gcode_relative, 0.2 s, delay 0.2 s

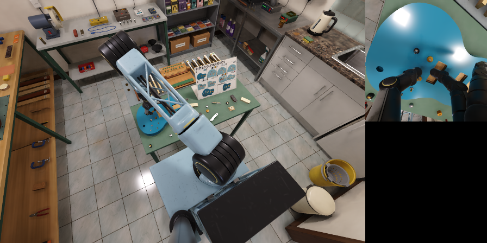R 717 71 93, 3 -7 -100, 41 -91 7, 18, tips 0 -22 176, 30 119 162, 0 20 178, -30 124 157. Camera -2 172 1118, 43 -23 -87, -48 -88 0

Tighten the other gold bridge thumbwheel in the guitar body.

G91 G1 X-4.9 Y-0.4 Z0.0 A0.3 B0.2 C20.3 S18.4
M100 (index) 0.0 1.3 -1.3
